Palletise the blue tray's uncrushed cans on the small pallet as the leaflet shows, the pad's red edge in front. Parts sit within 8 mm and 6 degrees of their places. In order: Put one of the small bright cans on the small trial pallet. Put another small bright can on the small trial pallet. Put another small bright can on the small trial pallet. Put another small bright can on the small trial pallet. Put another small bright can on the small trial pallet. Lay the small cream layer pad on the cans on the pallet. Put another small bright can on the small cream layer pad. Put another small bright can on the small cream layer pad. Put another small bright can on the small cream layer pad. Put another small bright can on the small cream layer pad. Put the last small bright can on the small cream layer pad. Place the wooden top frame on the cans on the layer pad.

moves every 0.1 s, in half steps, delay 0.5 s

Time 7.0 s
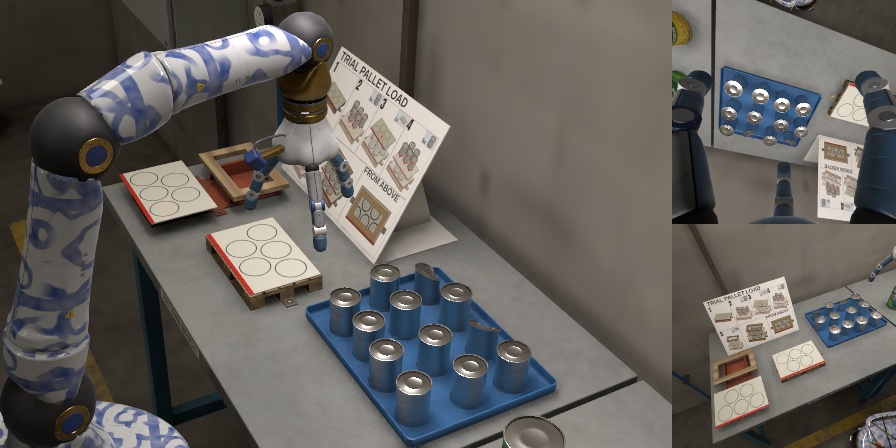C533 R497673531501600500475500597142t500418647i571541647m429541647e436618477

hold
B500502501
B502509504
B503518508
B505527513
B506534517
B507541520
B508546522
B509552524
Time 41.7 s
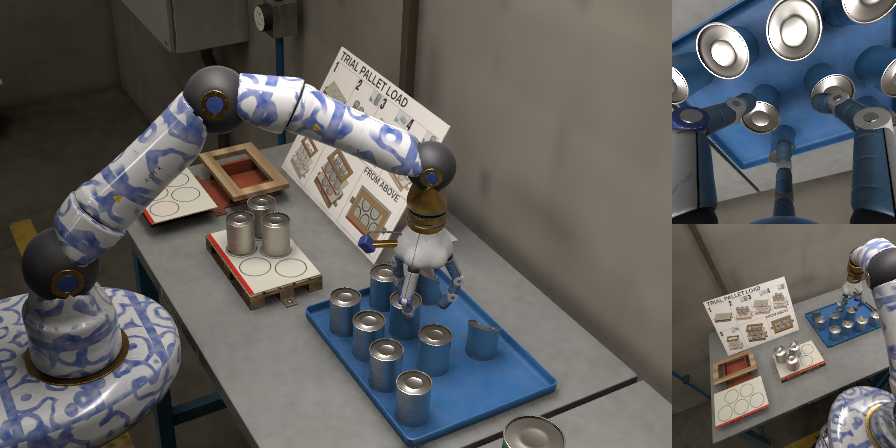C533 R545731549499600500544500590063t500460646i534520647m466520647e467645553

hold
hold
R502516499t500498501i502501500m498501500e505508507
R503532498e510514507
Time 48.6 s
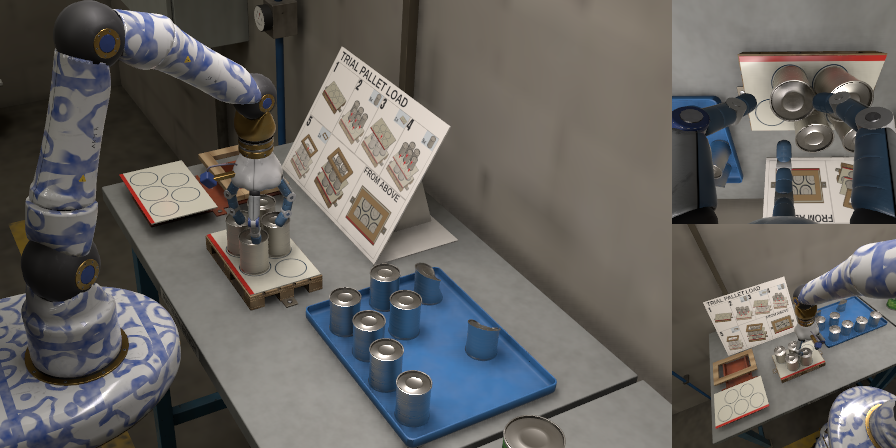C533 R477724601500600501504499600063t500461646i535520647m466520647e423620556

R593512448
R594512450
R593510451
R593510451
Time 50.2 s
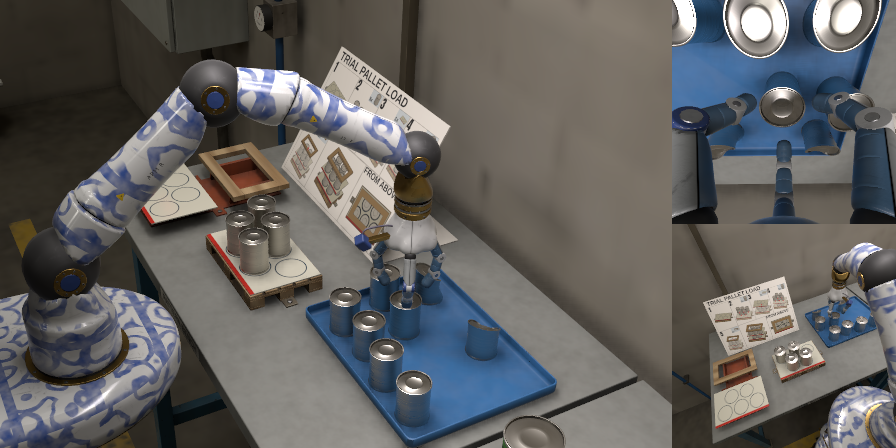C533 R538734568500600500504500600063t500461646i534520647m466520647e462642559

R500534497
R497520500
hold
R500500500
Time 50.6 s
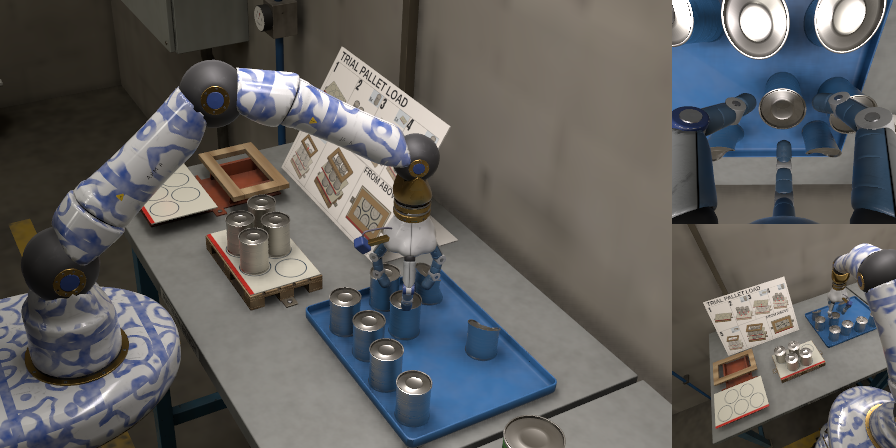C533 R538737568500600500504500600066t500459646i535521646m465520647e463643560

hold
Rt500502500i498498500m502499500
Rt500508500i493496500m507496500
Rt500502501i499499500m501499500
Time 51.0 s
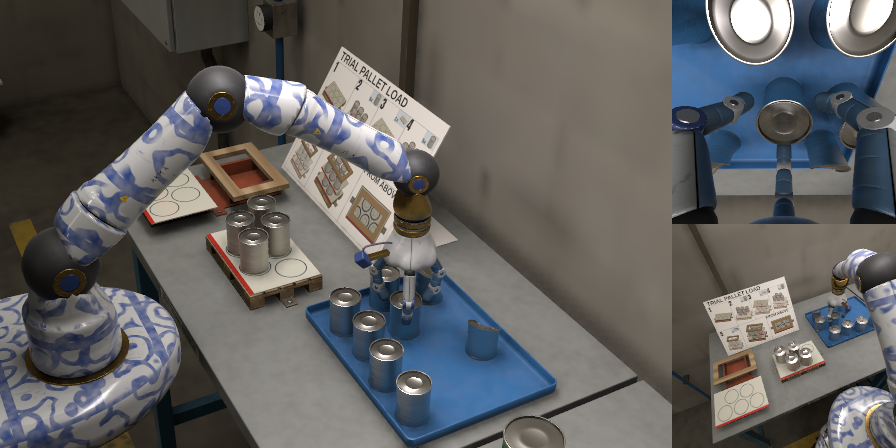C533 R538742568500600500504500600068t500458646i536521646m464521647e465645560

Rt500509498i489493497m512493497
Rt500501500i498499500m502499500
Rt500505500i496498500m504498500
Rt500506499i492496498m507496498
Rt500519494i476486490m523487490
Rt500529487i464479479m535480479
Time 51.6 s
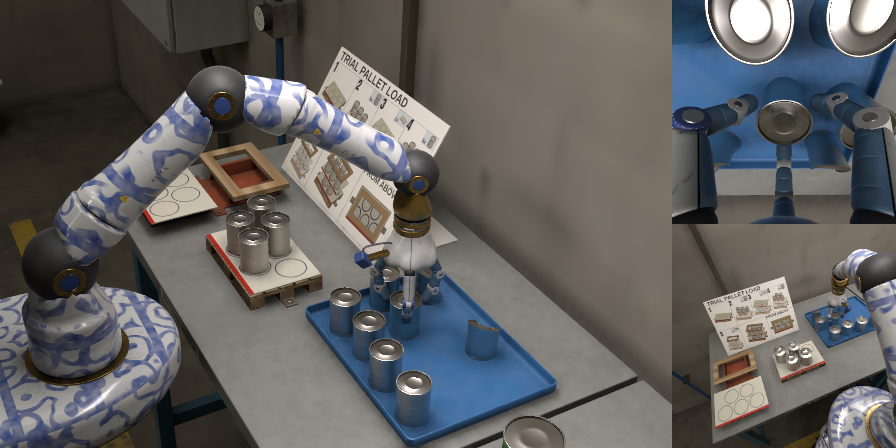C533 R538742568500600500504500600059t500463647i532519647m468519647e465645560

Rt500529486i464479478m536479478
R500494500t500528488i466480480m534481480
R500472500t500526489i467481481m533481481
R500448500i468481481m532481481e484484502
R498424501t500525490i468481482m532482482
R493414505i469481482
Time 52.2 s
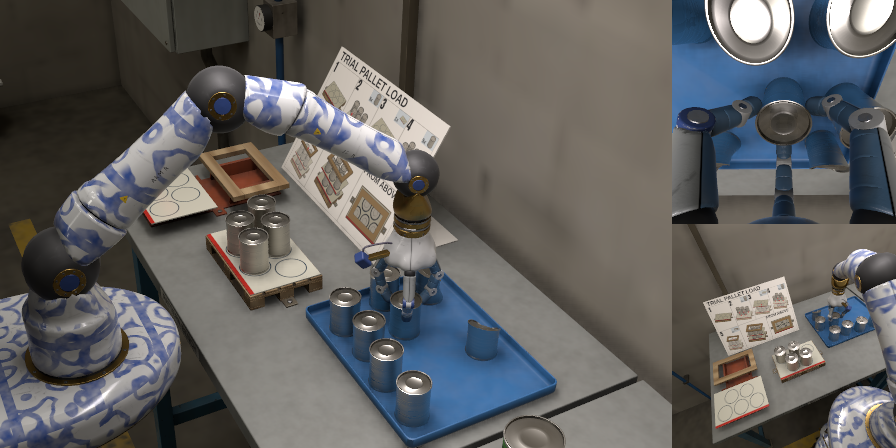C533 R538742568500600500504500600049t500467646i528516646m473516645e465645560

R480420514m531482483
R461440525
R441462542
R425482554
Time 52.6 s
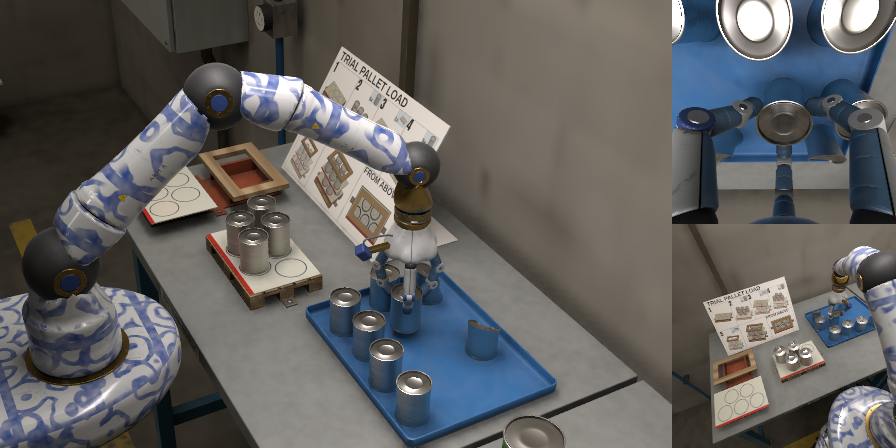C533 R538735568500600500504500600048t500468645i528517646m473516645e462642560

R417496559
R414504559
R414508559
R414510562
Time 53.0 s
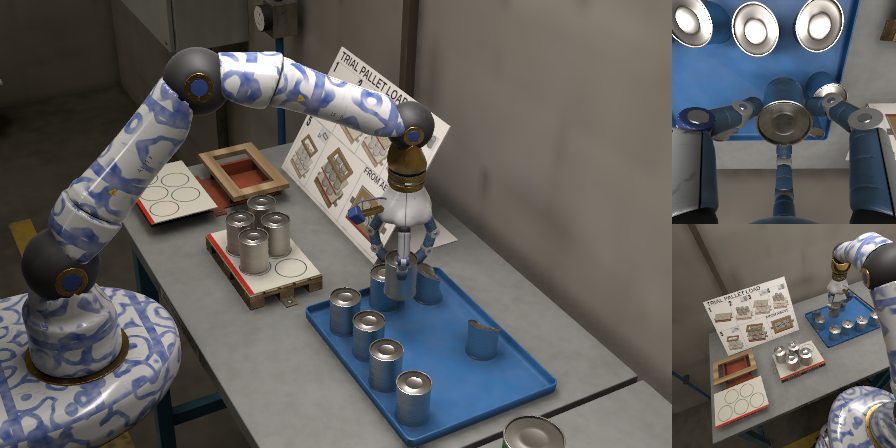C533 R533720572501600500504500600048t500468645i528516646m473516645e453634559

R415510561
R417512559
R421522554
R431532547e473498517
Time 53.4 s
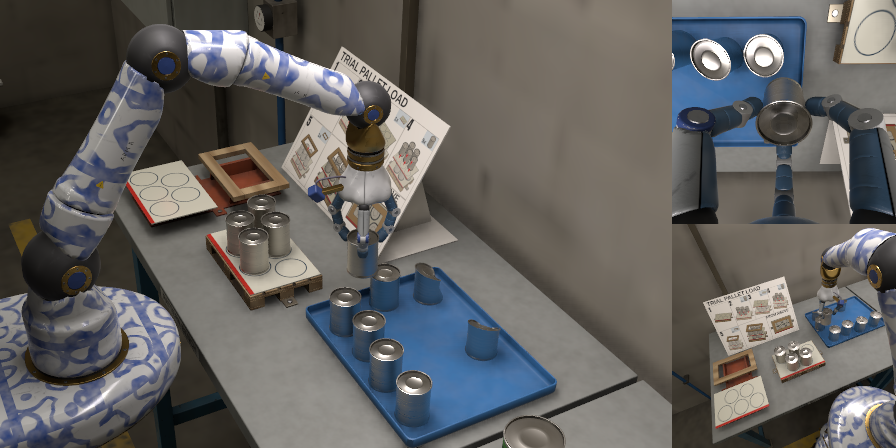C533 R515720584501600500504500600048t500468645i528516646m473516645e441627561

R453542534
R474548519
R489540505
R496528501
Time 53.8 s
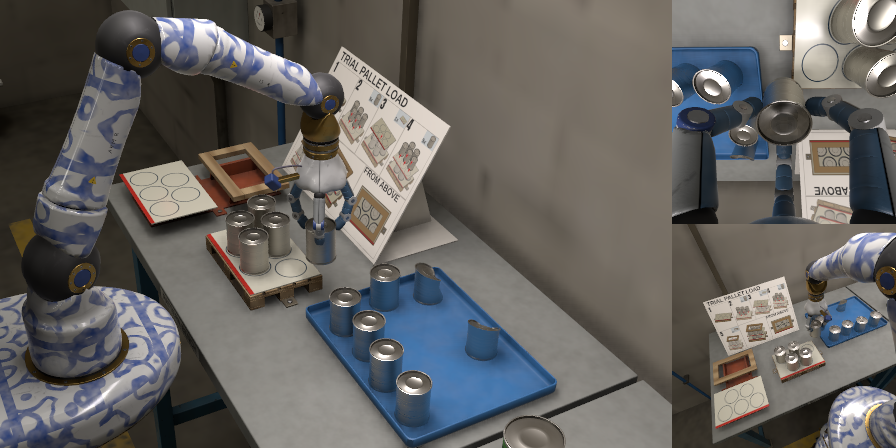C533 R497723597501600500505500600048t500468645i528516646m473516645e432624562

R500514500
hold
hold
R500500500
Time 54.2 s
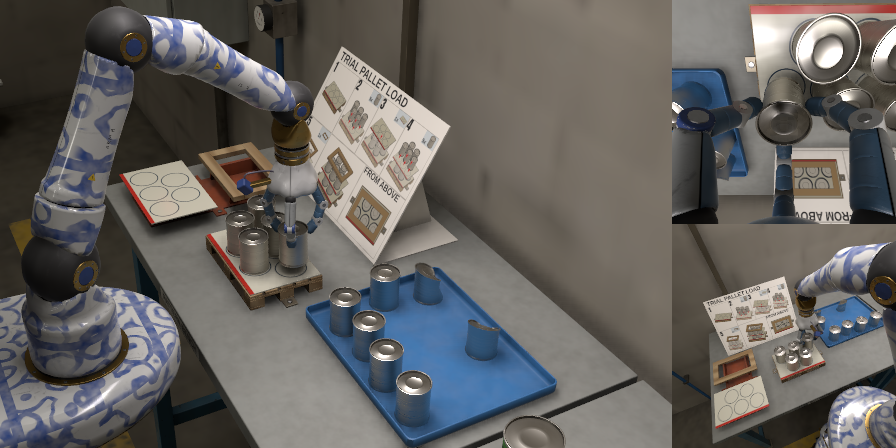C533 R488732603500600500505500600048t500468645i528516646m473516645e431626566

Rt500519494i476486489m524486489
Rt500506498i491495497m509495497
Rt500499500i501500500m500500501
Rt500499500i501501500m499501500
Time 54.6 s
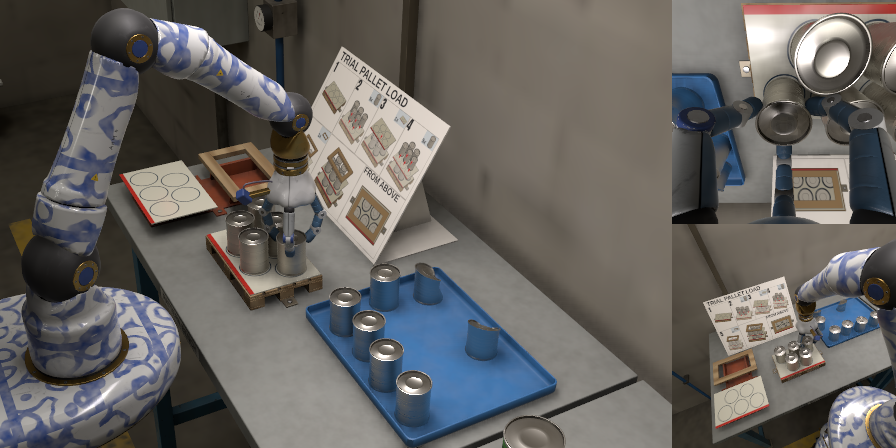C533 R488734603500600500504500600052t500465646i530517646m472516646e432626566

Rt500499500i501501500m499501500
Rt500498500i501501500m498501500
Rt500497500i502501500m498501500
Rm498501500
Rt500499500i502502500
Rt500501500
R500496500i502502500
R500474500i501501500
R498448504
R485440513500498500500t500499500m498501500
R471448528500496500500t500498500
R449468546498490501500
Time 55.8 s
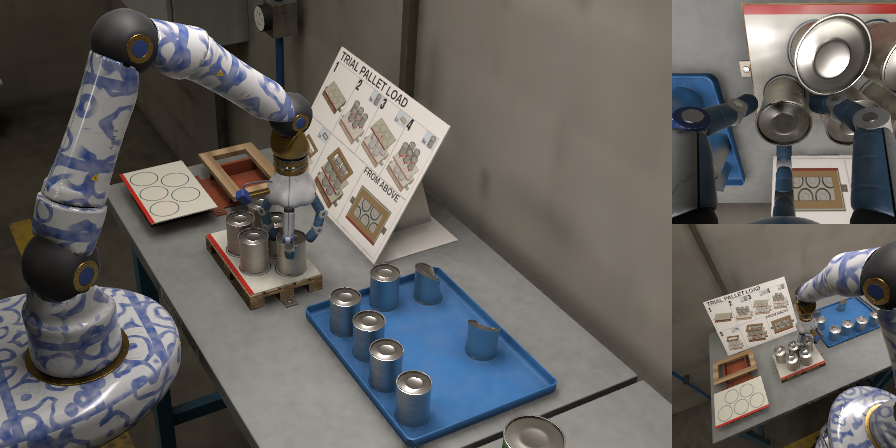C533 R488735603500600500504500600058t500463646i532519646m469518646e432626566

R433484561498486501500i501500501
R426500568500484500500t500499501
R424508572500482500500m499501501
R424514572500480500500
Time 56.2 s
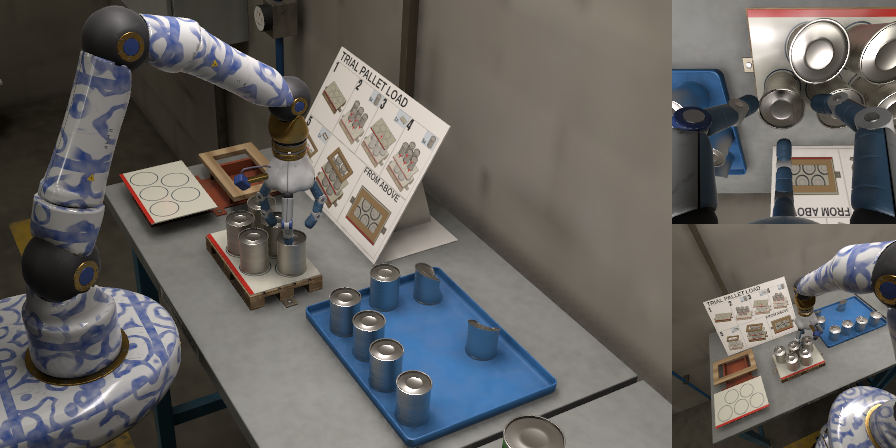C533 R486725605500600501503499600059t500463646i533519646m468519646e427623563

R422518573501478502500m499500500
R422522570501476502500
R424522569501476502500
R424520572500476500500e479518542
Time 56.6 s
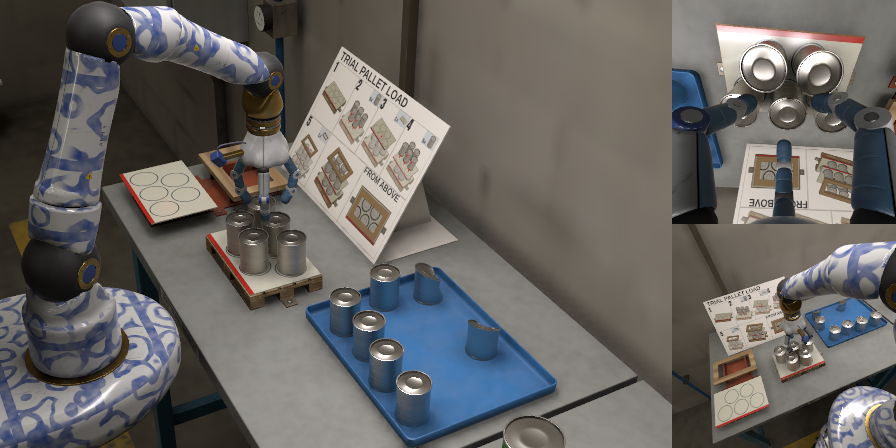C533 R472722618500600500493500600062t500461646i534520647m467519646e423623565

R422522570500478500500
R421524572503478500500
R425524571503480500500
R427528567501484502500
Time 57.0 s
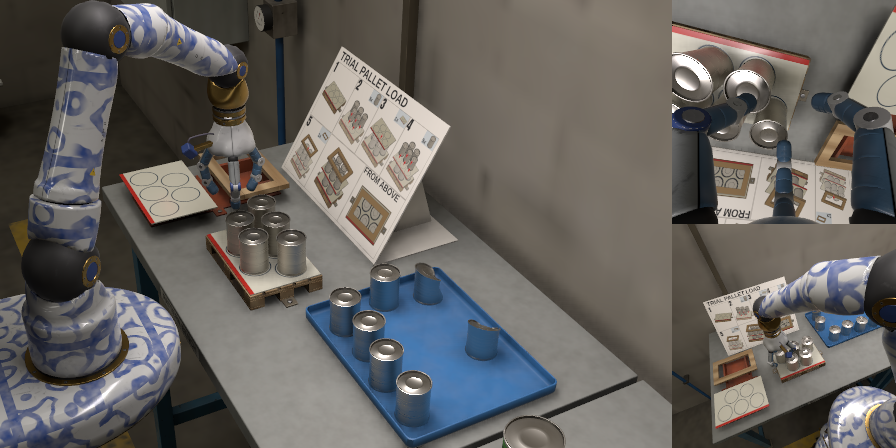C533 R456726634500600500477500597063t500461647i534519647m466519646e420626572

R431536562501486502500
R451540545
R469540529502496499500
R486526515
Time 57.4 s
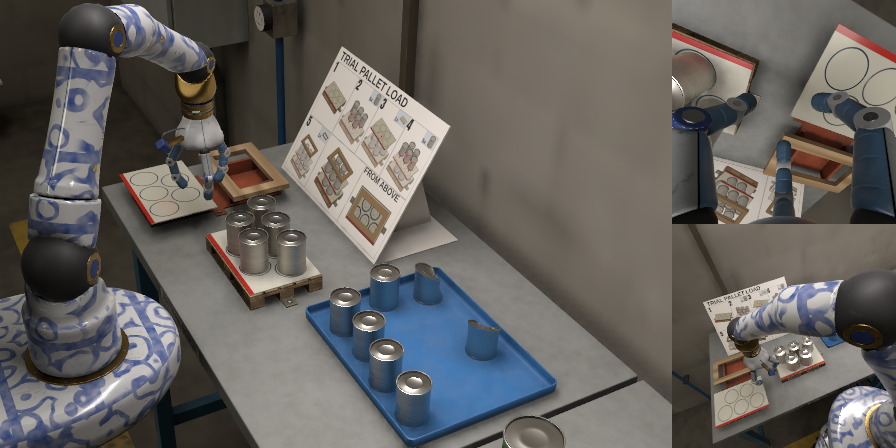C533 R439731649500600500461500592063t500461647i534519647m466519646e416631582

hold
hold
R502498499501500502500
hold
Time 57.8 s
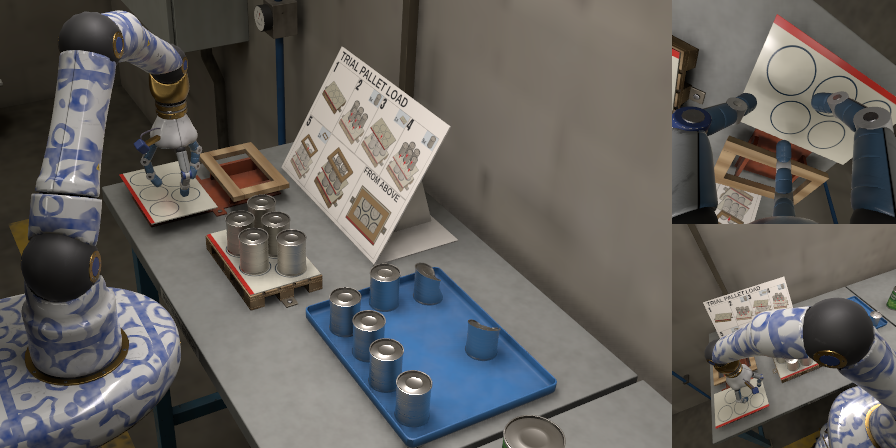C533 R426739660500600499454501589063t500461647i534519647m466519646e413638591

hold
Rt500489500i511507500m490506501
Rt500476500i519512500m481511500
Rt500480501i519511500m481511500
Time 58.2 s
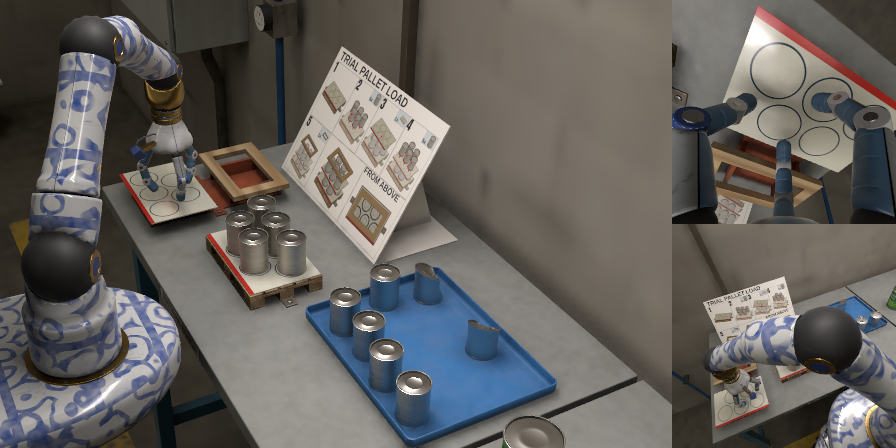C533 R425741662500600500453500588063t500461647i534519647m466519646e413638592

Rt500486501i520511498m481512498
Rt500491501i520511496m481512496
Rt500491500i518510495m483510496
Rt500490499i514508495m486508496
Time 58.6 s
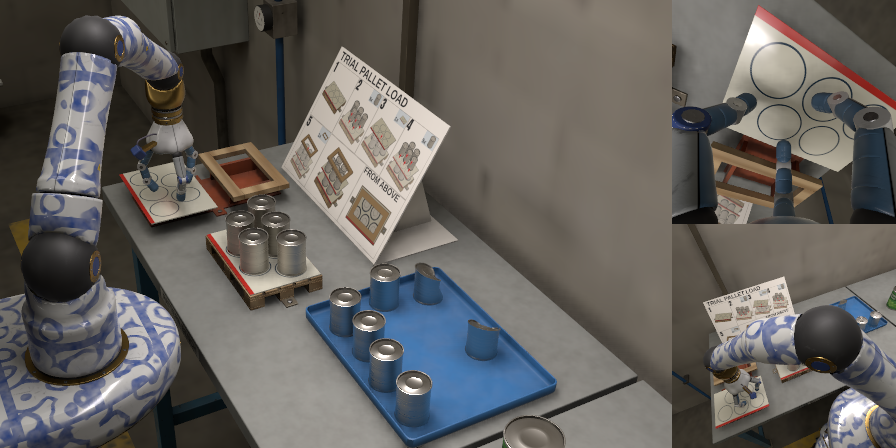C533 R425741662500600500453500588073t500456647i538522647m462522647e413638592

Rt500490499i510506497m490505497
Rt500492499i507504498m492504498
Rt500493499i506504499m493504498
Rt500491498i506504498m494504498
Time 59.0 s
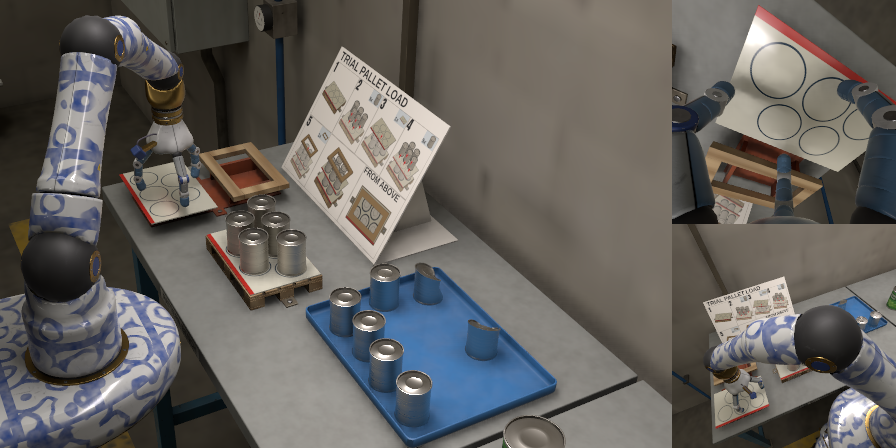C533 R425741662500600500453500588124t500435648i563536645m438536645e413638592

Rt500490497i506504498m494504498
R500504497t500494498i504502498m497502499
R499520496t500496498i504502498m497502498
R498538494i504502498m496502498
